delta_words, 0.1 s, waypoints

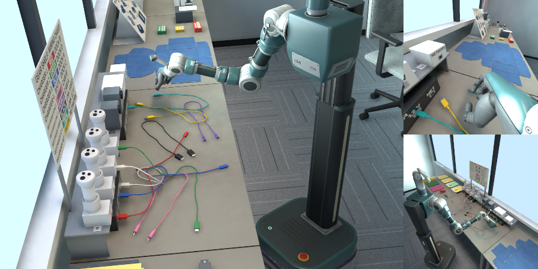R -268 1078 1961, -50 87 -4, -8 0 100, 14, tips 17 26 107, 17 67 108, 7 44 74, -10 40 66, -21 39 60. Base. Camera 1168, -3 57 82, 100 5 0

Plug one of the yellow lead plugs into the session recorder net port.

R right 0 ccw 1 tipright 1 close 1t500498502i499502503m500500500r500500500l500501500 B500500500
